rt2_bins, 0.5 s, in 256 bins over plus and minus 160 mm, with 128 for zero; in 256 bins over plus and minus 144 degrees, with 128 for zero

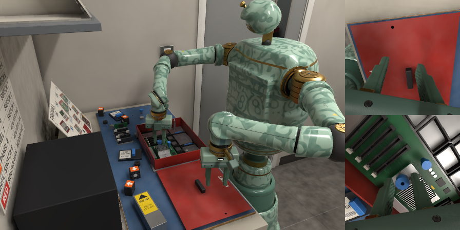R 490 -77 66, -1 0 -100, -90 43 1, 28. L 423 307 129, 0 0 -100, 94 -33 0, 44. Base. Camera 788 855 703, -32 -83 -46, -93 36 1

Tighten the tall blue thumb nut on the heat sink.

0 128 128 128 128 128 103 247 128 128 128 128 128 128 154 128 128 128
